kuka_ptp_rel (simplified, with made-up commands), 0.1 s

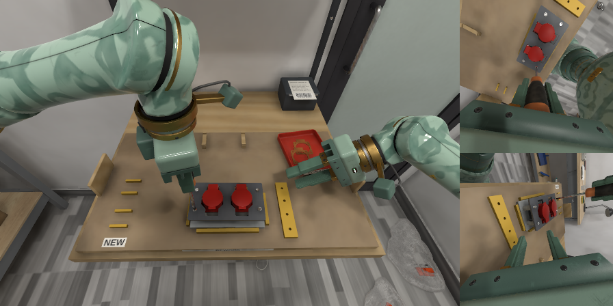R joints 34 55 -33 118 126 -78 59, 400 -145 119, -1 82 -57, -2 57 82, 42. L joints 93 25 -72 124 145 -135 -105, 349 74 203, 1 1 -100, -96 -27 -1, 30. Torso joints 318. Base. Head 0 50. Camera 150 0 500, 64 0 -77, 0 -100 0

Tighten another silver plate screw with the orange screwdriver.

R: PTP_REL {A1 -0.06, A2 0.05, A3 0.03, A4 0.09, A5 -0.02, A6 0.05, A7 0.00}
L: PTP_REL {A1 0.94, A2 0.36, A3 -0.08, A4 0.08, A5 0.04, A6 1.20, A7 2.18}
L: GRIP(0.0)
